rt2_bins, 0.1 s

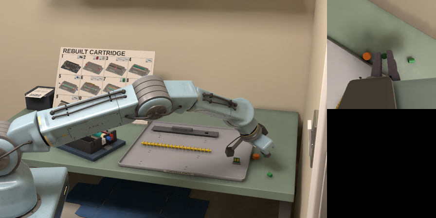R 816 260 830, 53 23 -82, 39 -92 0, 11. Base. Camera 447 -1078 1529, 3 93 -37, 100 -4 -2

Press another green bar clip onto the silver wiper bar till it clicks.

0 110 137 132 128 128 128 254 128 128 128
